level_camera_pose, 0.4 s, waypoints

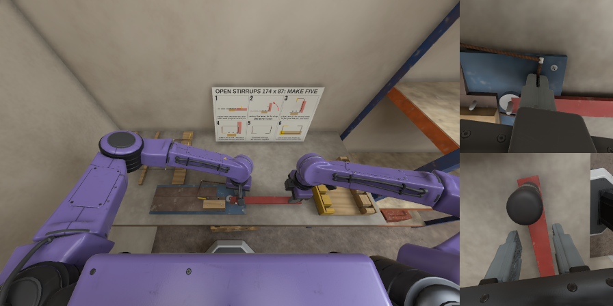R 243 597 215, 1 100 0, 0 0 -100, 42. L 34 657 252, 0 100 0, 99 0 -14, 3. Base. Head 0 55. Camera 681, 0 82 57, 100 0 0
R561649304501600500500500400042 L508664313500600500599500486003 B500500500 E500500

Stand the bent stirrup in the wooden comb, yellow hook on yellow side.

R554649310501599512500512401042 L508662313499599487599499489000 E500499
